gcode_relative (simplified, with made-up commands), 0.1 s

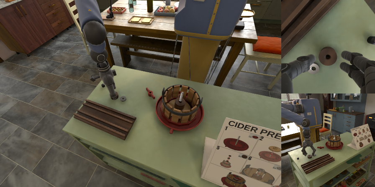R 764 -365 47, 1 0 -100, -71 -71 0, 60, tips 0 -42 177, 15 41 178, -15 41 178. Camera 1145 64 652, -55 -34 -77, -43 90 -9

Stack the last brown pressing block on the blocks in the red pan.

G91 G1 X0.1 Y-0.2 Z-5.1 A0.1 B0.2 C0.0 S51.2
M100 (thumb) 0.0 1.3 0.0
M100 (index) 0.0 -1.3 0.0
M100 (middle) 0.0 -1.3 0.0
